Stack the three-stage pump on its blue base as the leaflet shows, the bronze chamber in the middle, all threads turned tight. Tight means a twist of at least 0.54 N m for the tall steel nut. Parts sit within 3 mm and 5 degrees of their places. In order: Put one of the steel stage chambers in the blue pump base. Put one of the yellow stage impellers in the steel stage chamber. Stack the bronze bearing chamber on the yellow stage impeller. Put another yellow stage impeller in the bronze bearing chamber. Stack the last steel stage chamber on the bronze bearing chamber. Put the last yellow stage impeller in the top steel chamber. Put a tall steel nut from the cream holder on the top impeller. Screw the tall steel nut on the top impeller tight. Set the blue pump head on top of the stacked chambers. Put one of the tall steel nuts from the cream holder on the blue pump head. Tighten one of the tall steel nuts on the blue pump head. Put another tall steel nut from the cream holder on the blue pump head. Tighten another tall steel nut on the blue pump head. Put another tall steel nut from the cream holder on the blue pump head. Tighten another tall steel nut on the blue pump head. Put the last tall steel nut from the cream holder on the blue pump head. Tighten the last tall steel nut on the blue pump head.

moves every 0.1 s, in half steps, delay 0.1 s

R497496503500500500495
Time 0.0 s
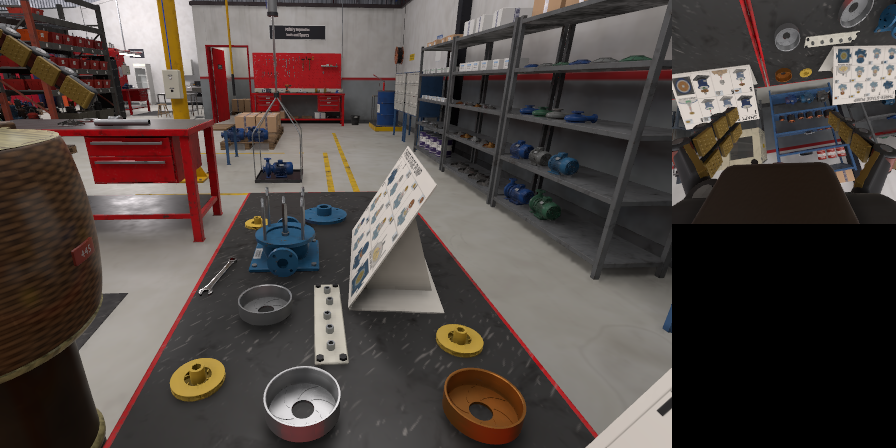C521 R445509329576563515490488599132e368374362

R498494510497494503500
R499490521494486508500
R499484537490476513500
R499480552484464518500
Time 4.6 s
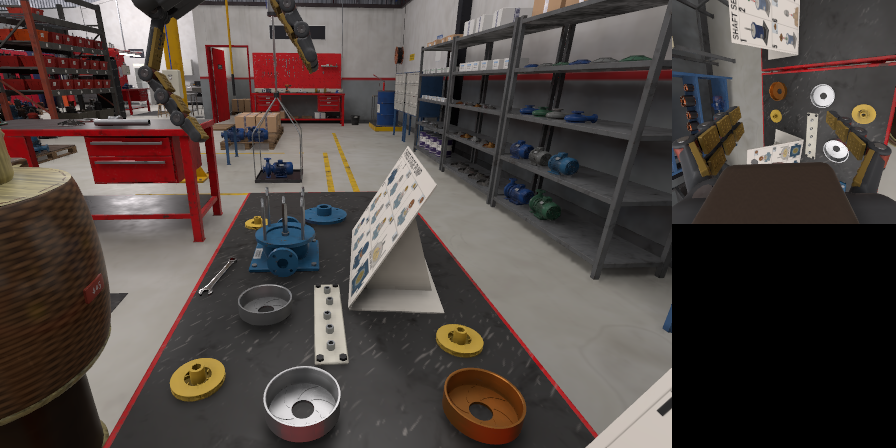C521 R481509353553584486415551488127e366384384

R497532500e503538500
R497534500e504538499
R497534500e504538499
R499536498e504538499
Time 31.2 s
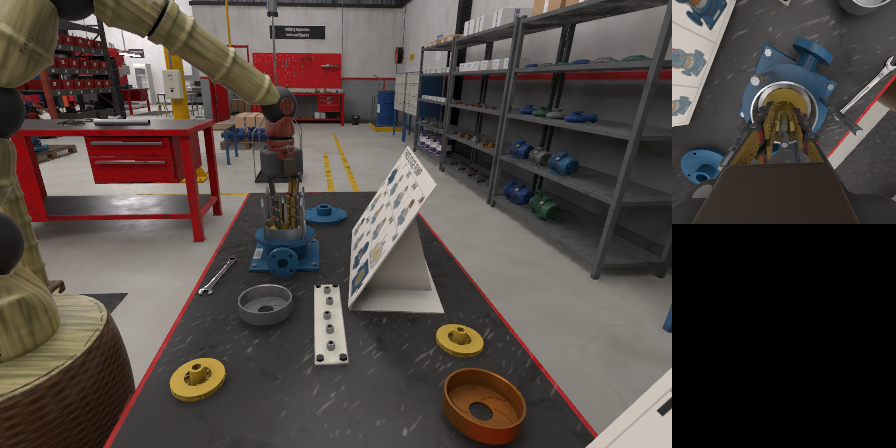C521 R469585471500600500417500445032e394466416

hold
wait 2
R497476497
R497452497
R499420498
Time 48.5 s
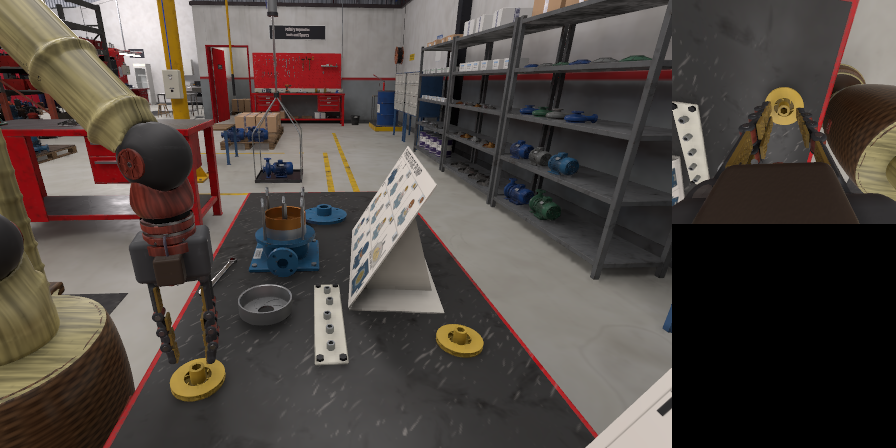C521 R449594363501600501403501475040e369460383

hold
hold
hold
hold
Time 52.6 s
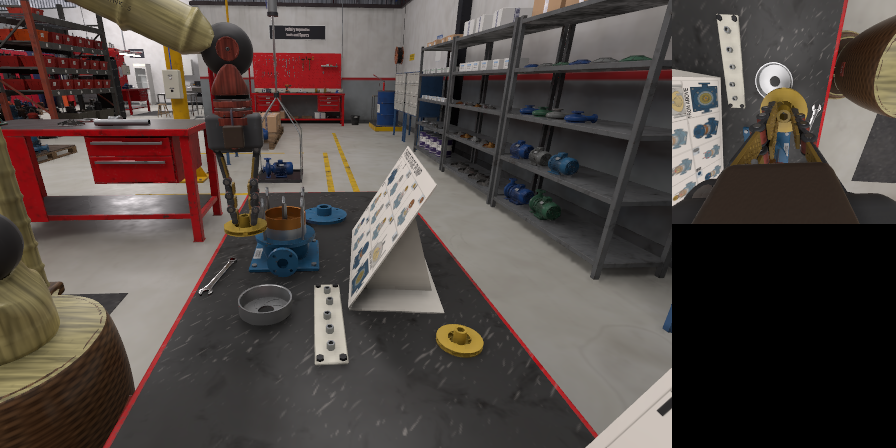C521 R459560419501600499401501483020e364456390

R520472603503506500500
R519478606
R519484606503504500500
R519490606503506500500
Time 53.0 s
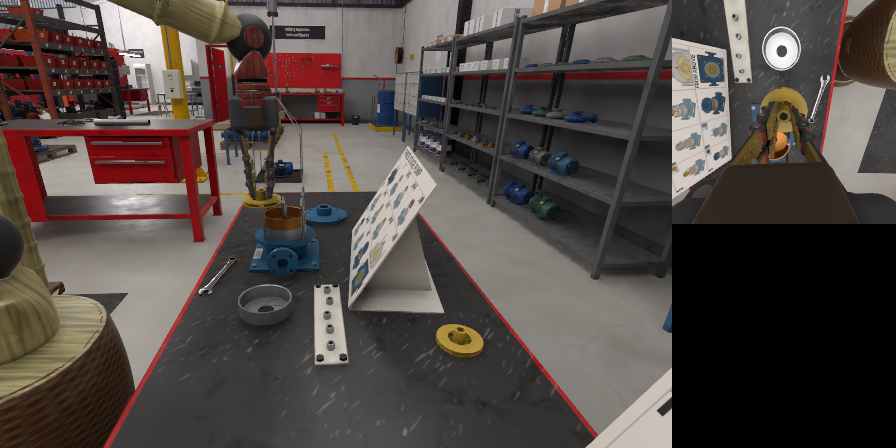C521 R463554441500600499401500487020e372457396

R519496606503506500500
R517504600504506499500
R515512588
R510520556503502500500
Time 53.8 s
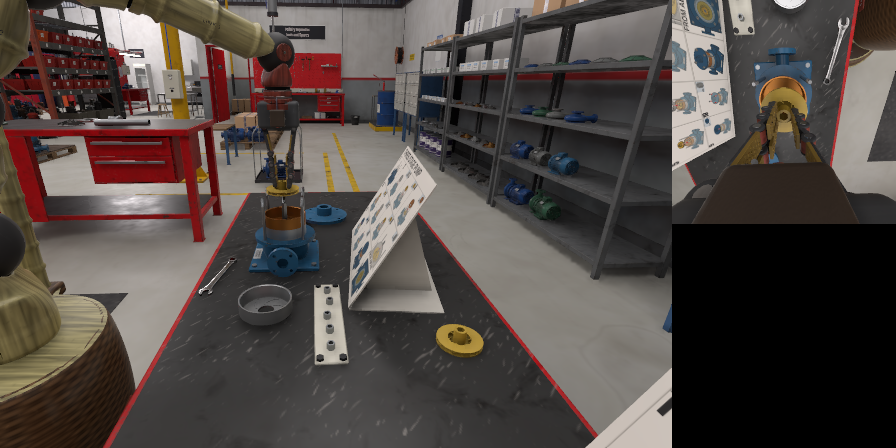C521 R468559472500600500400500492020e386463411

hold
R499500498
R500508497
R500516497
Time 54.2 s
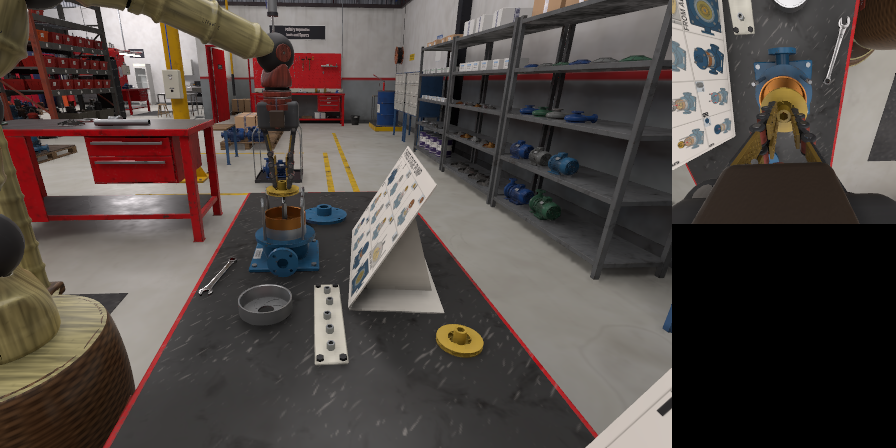C521 R468559472500600500400500492020e386463411

R500520497
R500522497
R497522497
R497522497
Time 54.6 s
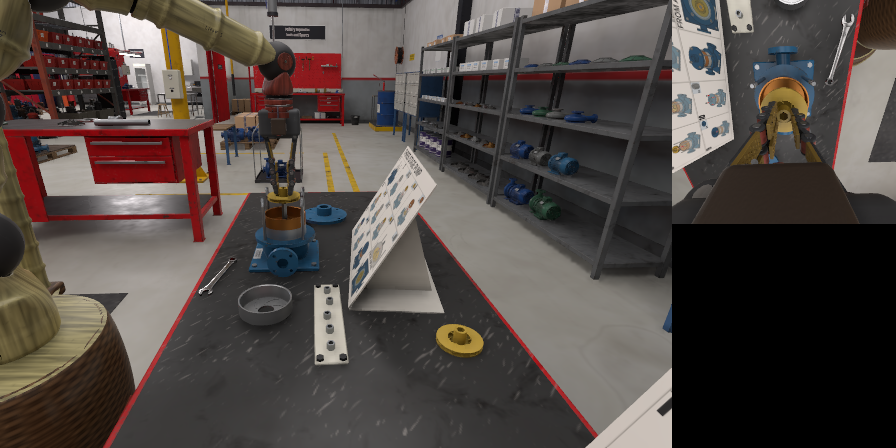C521 R469563471500600500400500492020e388464411

R499522498
R499522498
R499522498
R499522498
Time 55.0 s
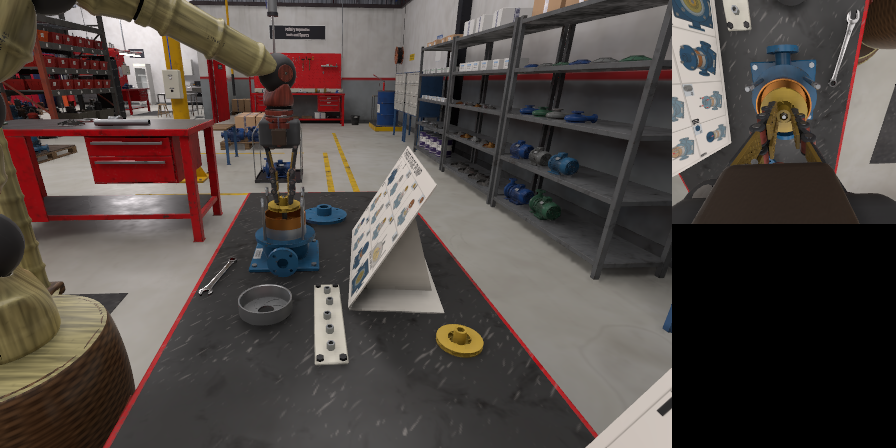C521 R469569471500600500400500492020e389465412

R497522497
R499524498
R499522498
R499520498
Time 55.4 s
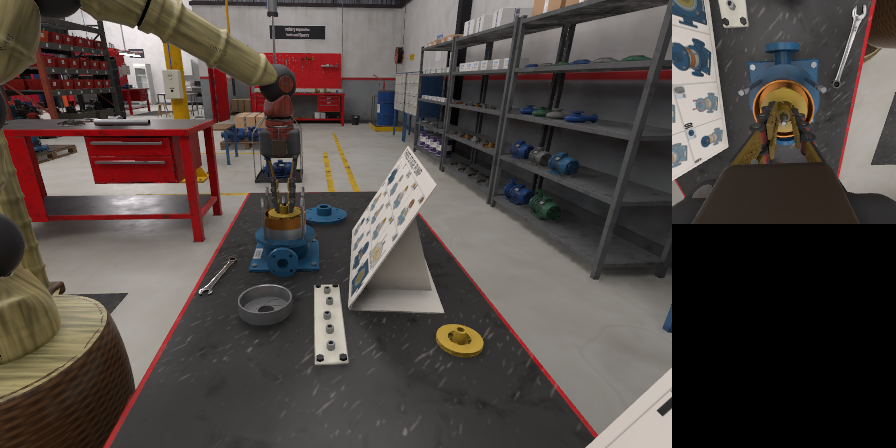C521 R469575471500600500400500492020e390466413

R499516498
R499512498
hold
hold
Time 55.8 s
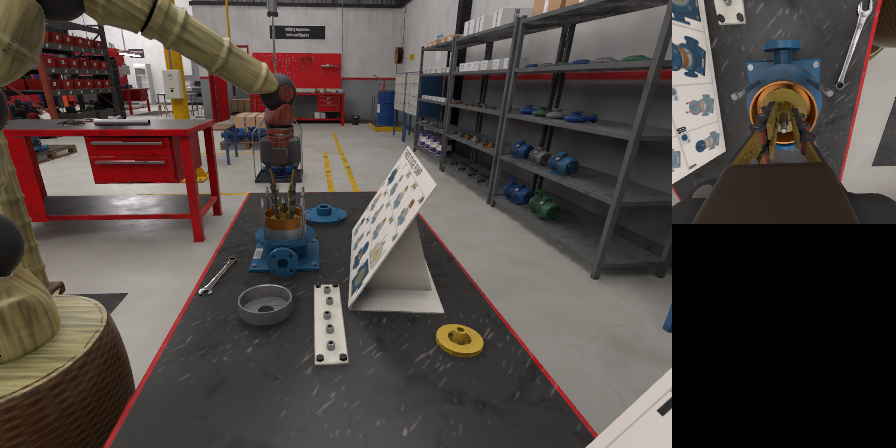C521 R469578471500600500400500492020e391466414

R499496498
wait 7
R497496497500500500512
R499498498
R499500498
hold
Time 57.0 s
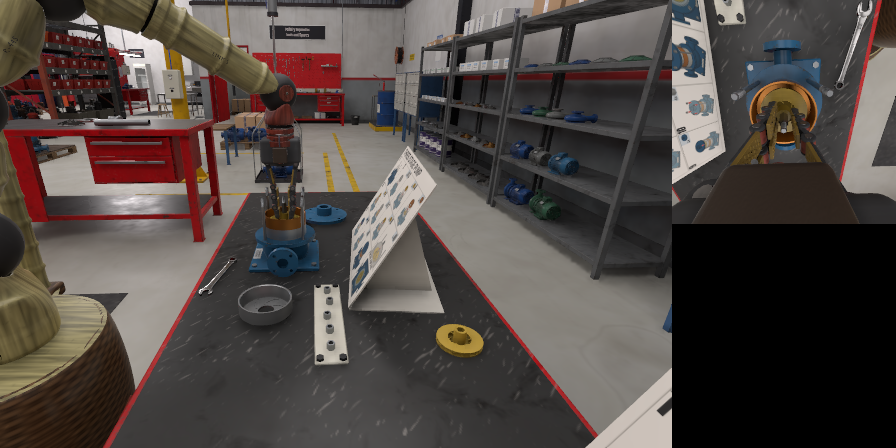C521 R469578471500600500400500492020e391466414

hold
hold
hold
hold
R499476496
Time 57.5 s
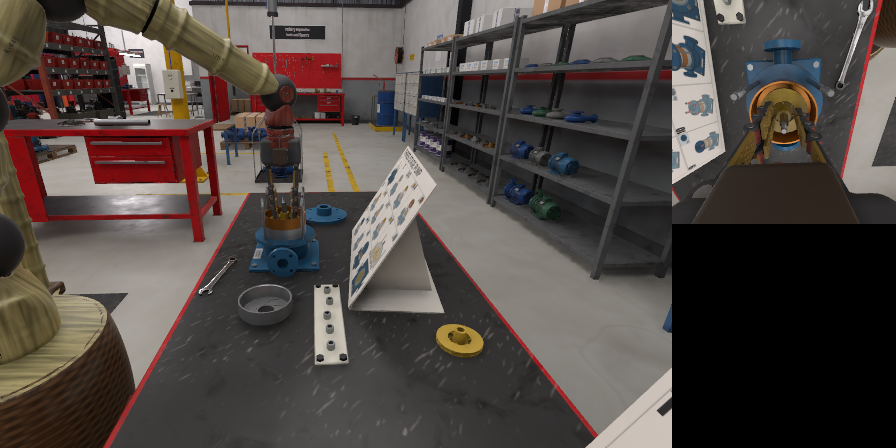C521 R469579472500600500400500492032e391467414

R499452496
R497422497
R495408491502500496540
R496412464508498488540
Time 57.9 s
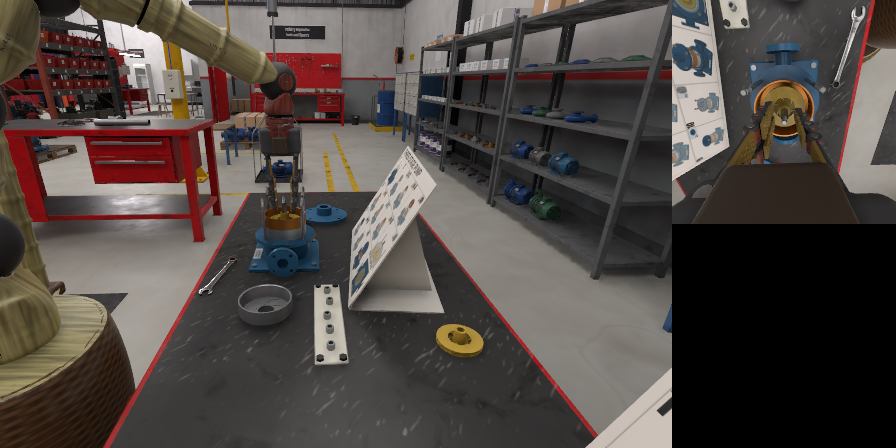C521 R469570471500600500400500492032e389465412

R497432430515498477540
R497460402517500468540
R495480390518502462540
R497500389515502459540
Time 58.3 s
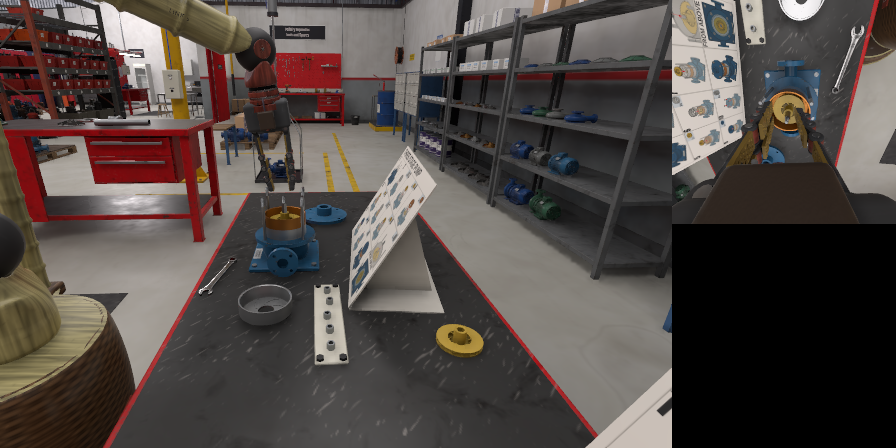C521 R469556456518598511402519492042e367457394

R498514390513502459540
R496532394503502469540
R496548400496502483540
R498566409488502502540
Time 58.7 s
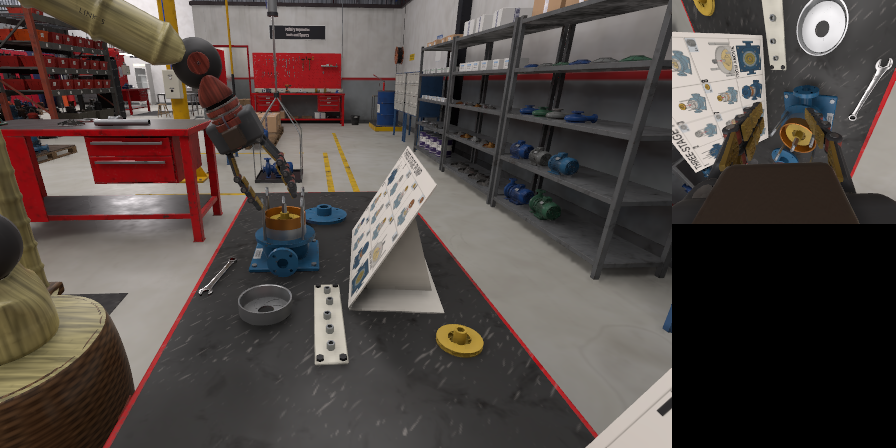C521 R468559436541589519409542496073e351457386

R497580417484502518540
R497588424481502531536
R495592431484502537500
R493592441485500538500
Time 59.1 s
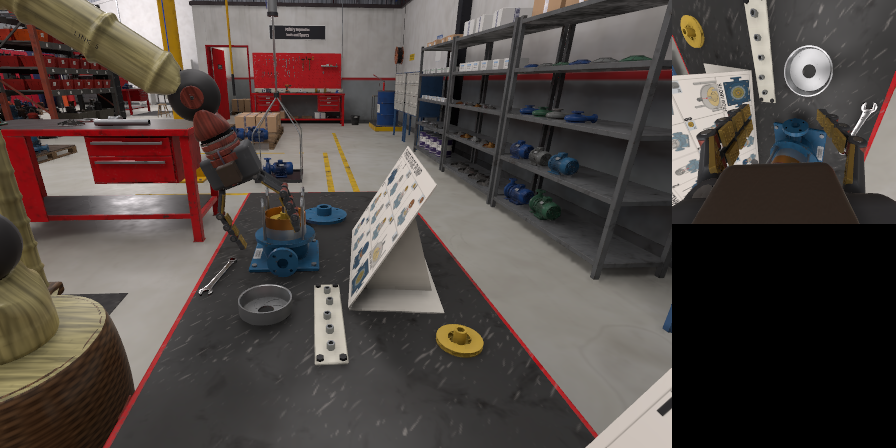C521 R468575419532594511406533493108e358458388

R493588454486500540500
R496570473490500534500
R497548487493500524500
R496522495496500511500
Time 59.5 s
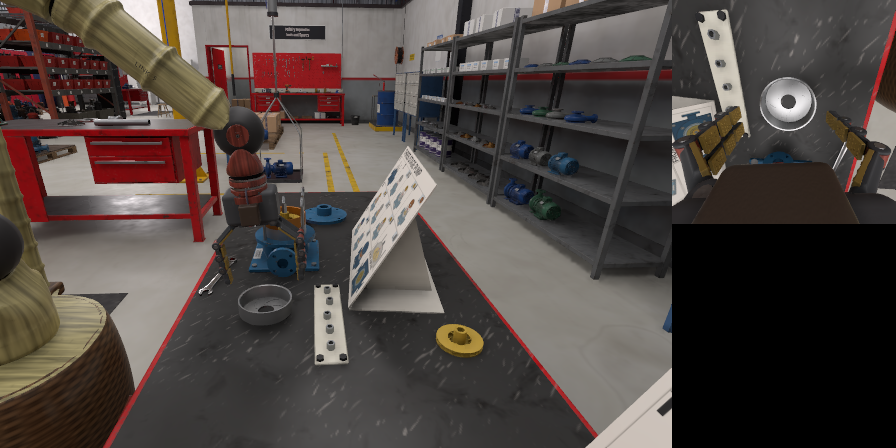C521 R467593410505600502401505491126e380462392

hold
hold
hold
hold
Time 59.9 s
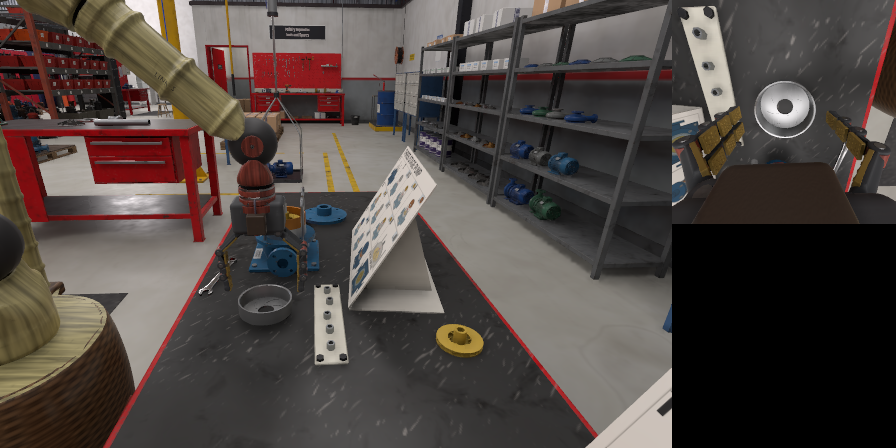C521 R467596409500600500400500491126e385463393

R499498498
R497504500
R496514498
R496522498
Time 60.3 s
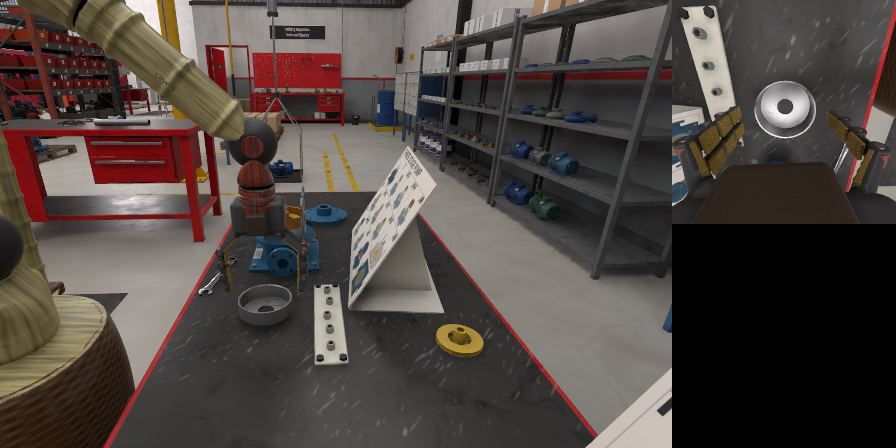C521 R467597410500600500400500491126e386464393

R499524498
R499524498500500500473
R497520500
R497514500
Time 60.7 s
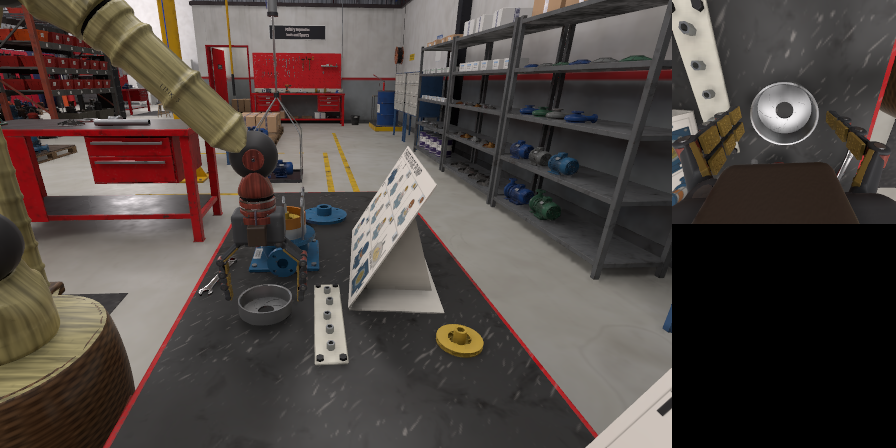C521 R467602409500600500400500491126e388465394

hold
hold
hold
hold
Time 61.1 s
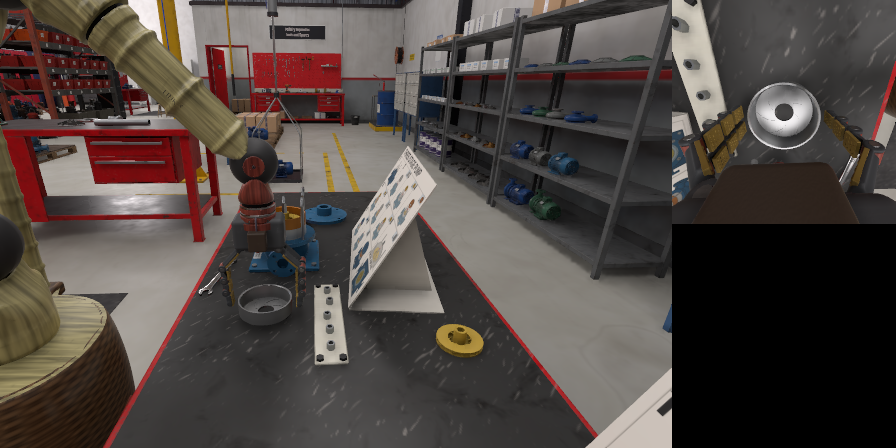C521 R466605410500600500400500491118e389466394

hold
hold
hold
R499498498500500500494
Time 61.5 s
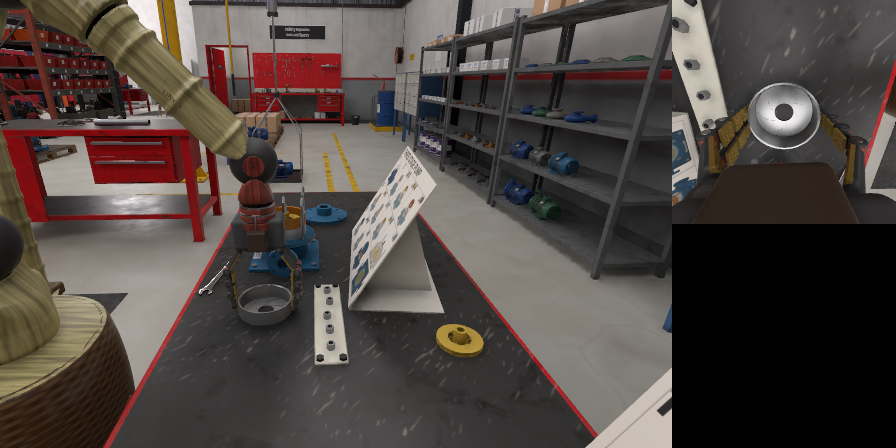C521 R466604410500600500400500491104e389466394

hold
hold
hold
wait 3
R499476498
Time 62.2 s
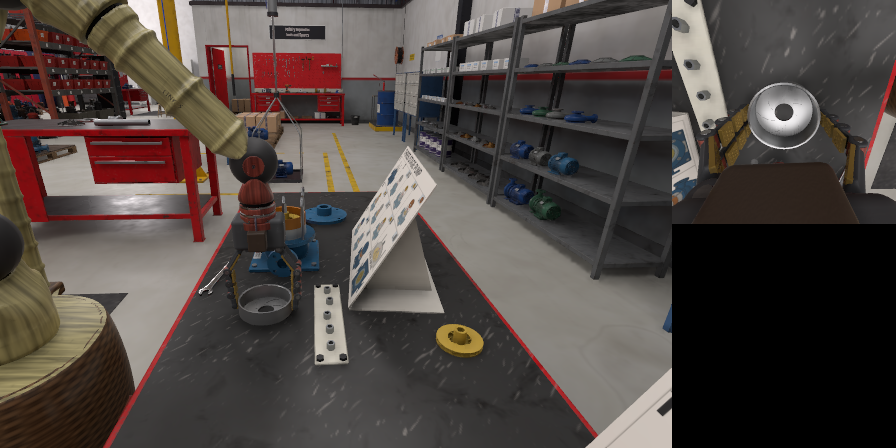C521 R466604410500600500400500491104e389466394

R499452498
R501418504
R497396513
R500384528
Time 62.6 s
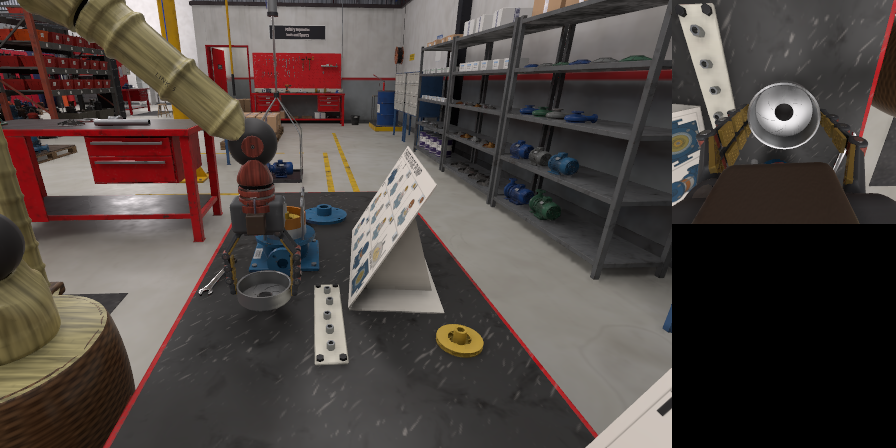C521 R467594411500600500400500491104e385463393

R500388541
R503394554
R504400564
R503408576503500500500
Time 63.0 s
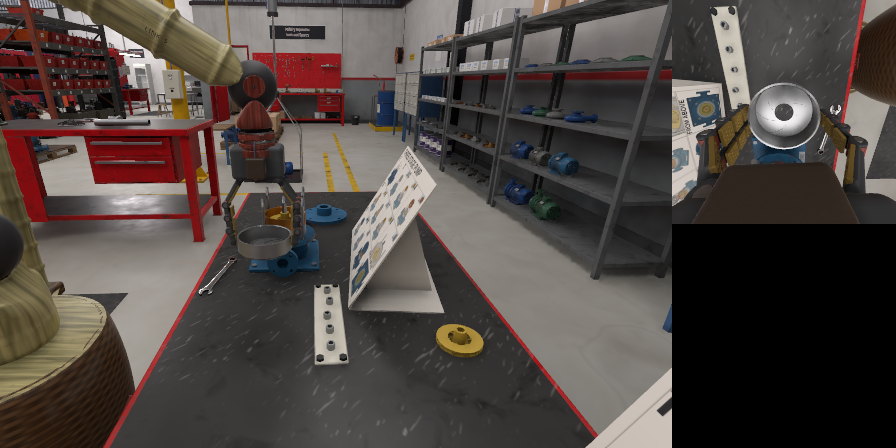C521 R467572420500600499400500491104e375459393

R502420584
R502436594
R504450603
R504468608
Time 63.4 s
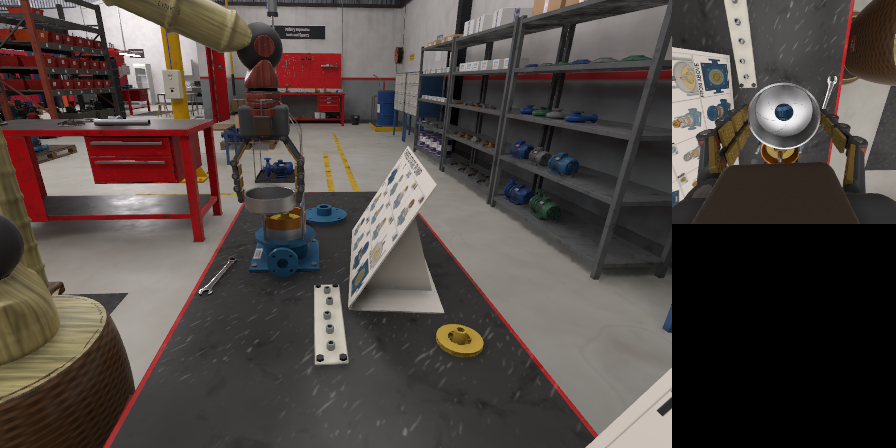C521 R467557439500600500400500492104e375458396

R503482611
R504494608
R502498600
R501500574
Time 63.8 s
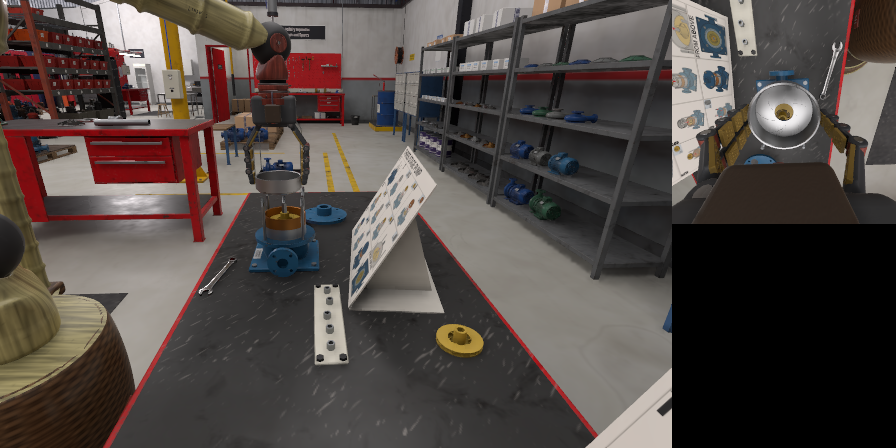C521 R468555465500600499400500491104e384461407

R500500547
R501498520
hold
R499494498
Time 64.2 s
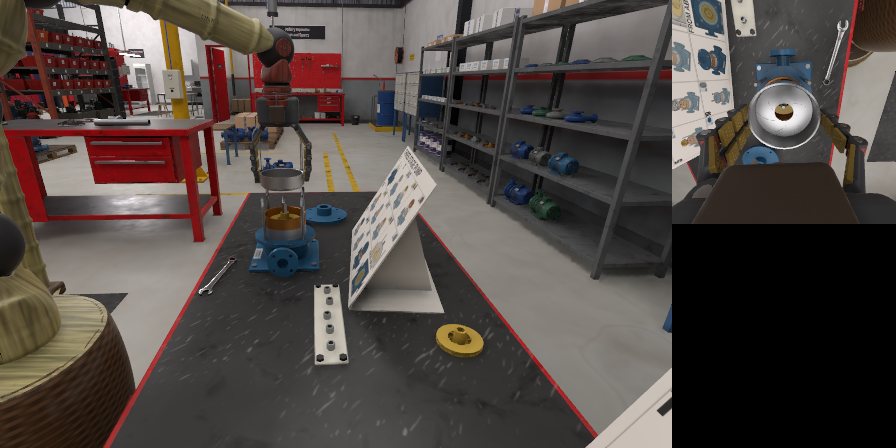C521 R469556471500600500400500491104e386462410

hold
R497498500
R500514500
R500536500
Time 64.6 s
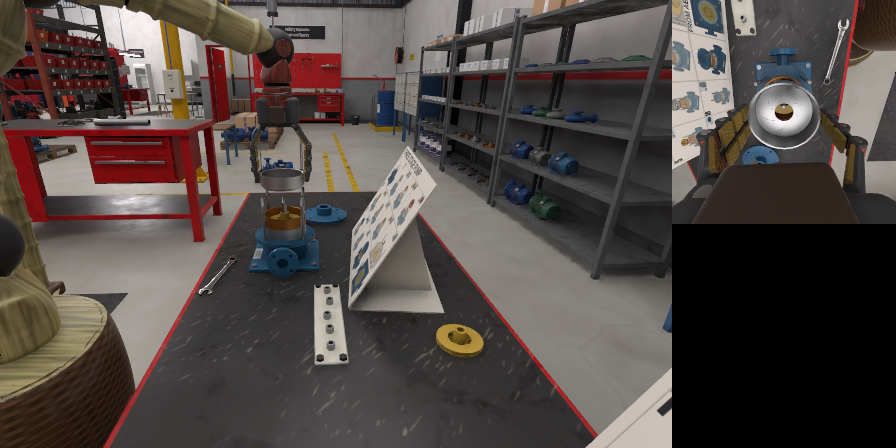C521 R469558471500600500400500491104e386463410

R500554500
R499558498
R497548497
R497530497
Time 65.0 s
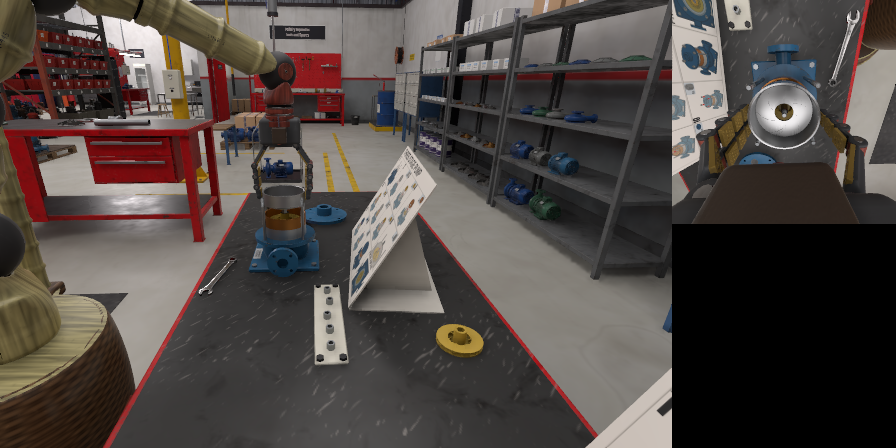C521 R469569472500600500400500491104e388464412

R497516497
R497512497
R499510498
R499508498
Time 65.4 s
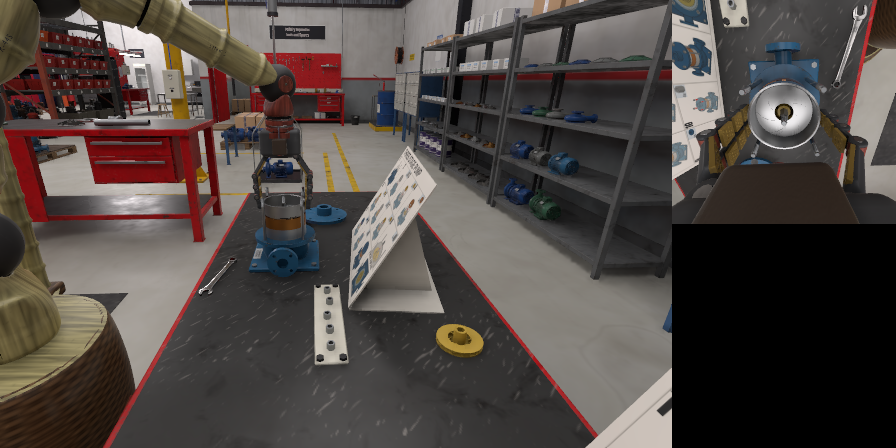C521 R469574471500600500400500491104e390466413

R499502498
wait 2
R497498497
R497500497500502500510
hold
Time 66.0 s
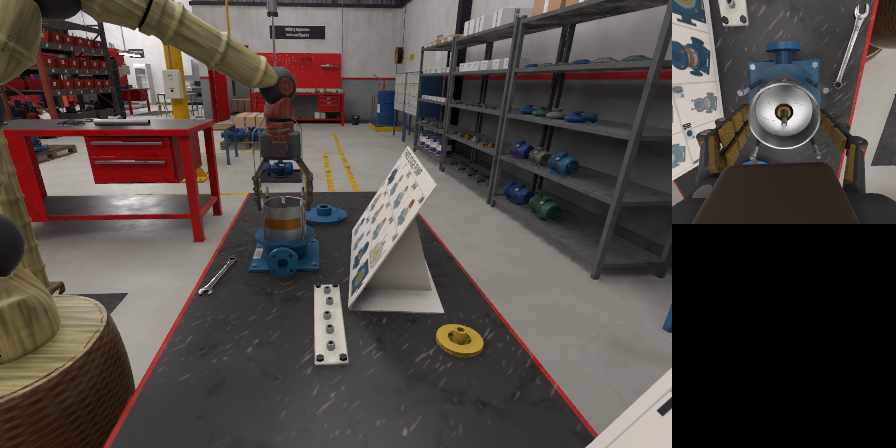C521 R469575472500600500400500492104e390466413

R497500497500500500500
hold
hold
hold
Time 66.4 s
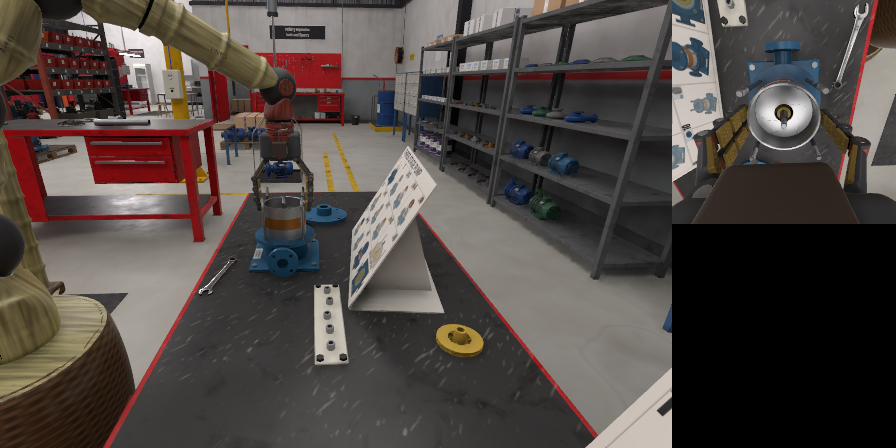C521 R469576471500600500400500492110e390466414

hold
hold
R497476497
R497452497
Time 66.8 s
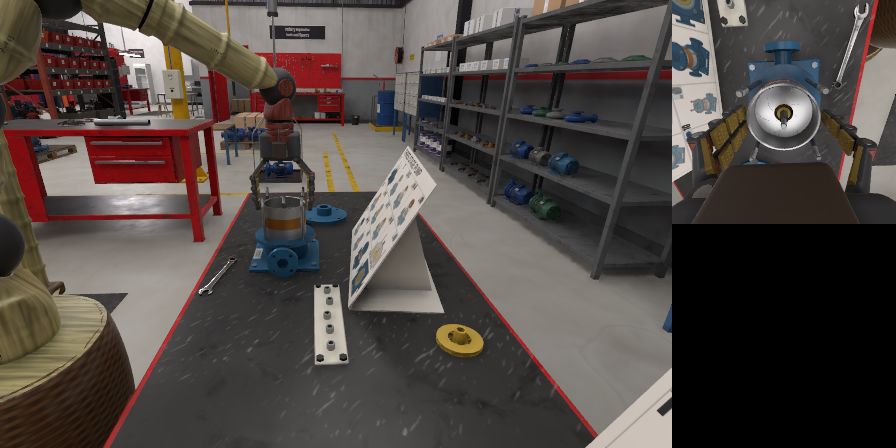C521 R469575471500600500400500492114e390466413

R498422491
R499410480502498496460
R505426449509492482460
R510452414516484469460
